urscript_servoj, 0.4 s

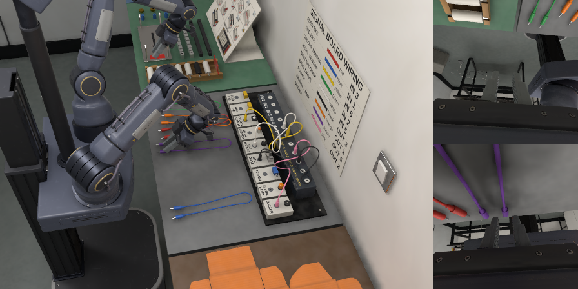R joints -36 71 -12 83 19 76 25, 309 66 34, -71 3 -71, -5 -100 0, 22. L joints 13 22 -10 92 -25 94 -12, 320 404 217, -56 0 -83, 1 -100 0, 22. Torso joints 522. Base. Camera 213 -1123 1328, 16 66 -73, 98 -21 3
servoj([-0.6271, 1.2405, -0.2039, 1.4454, 0.3368, 1.3257, 0.4378]) # right
rq_move(205) # right
servoj([0.2267, 0.3770, -0.1771, 1.6043, -0.4372, 1.6327, -0.2138]) # left
rq_move(204) # left
set_torso([0.522])
set_base([0.000, 0.000, 0.0000])

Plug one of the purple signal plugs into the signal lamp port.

servoj([-0.6240, 1.2760, -0.2067, 1.4517, 0.3455, 1.2862, 0.4202]) # right
servoj([0.2267, 0.3775, -0.1771, 1.6051, -0.4371, 1.6313, -0.2132]) # left
set_base([0.000, 0.000, -0.0001])
